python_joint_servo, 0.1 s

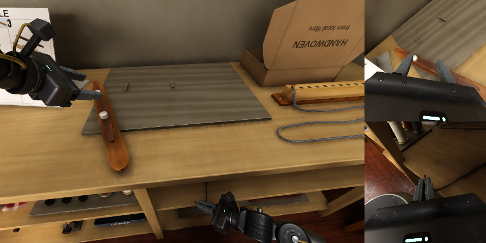R joints -7 42 -45 124 -10 -26 -154, 346 -107 489, 52 69 -50, 80 -61 0, 4. L joints 119 47 -79 137 -77 -11 -53, 512 192 935, 72 -33 -62, -66 -62 -43, 60. Torso joints 449. Base. Camera 132 -9 1150, 72 -8 -69, -10 -99 0
right.servo_j([-0.114, 0.741, -0.782, 2.172, -0.182, -0.449, -2.684])
right.gripper.move(0.004)
left.servo_j([2.085, 0.825, -1.381, 2.395, -1.352, -0.193, -0.926])
left.gripper.move(0.060)
torso.move(0.449)
base.move(0.000, 0.000, 0.000)

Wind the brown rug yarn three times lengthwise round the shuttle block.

right.servo_j([-0.270, 0.834, -0.761, 2.232, -0.088, -0.373, -2.763])
right.gripper.move(0.000)
left.servo_j([2.085, 0.825, -1.382, 2.396, -1.353, -0.193, -0.925])
